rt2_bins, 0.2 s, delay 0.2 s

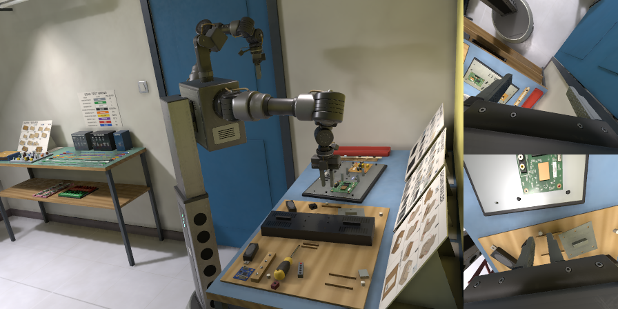R 385 -377 100, 1 0 -100, 66 -75 1, 25. L 430 288 511, 0 0 -100, 44 90 0, 110. Base. Camera -419 -1638 738, 29 91 -30, 93 -35 -15

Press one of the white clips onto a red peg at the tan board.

0 127 128 116 128 128 128 198 128 128 128 128 128 128 0 128 128 128
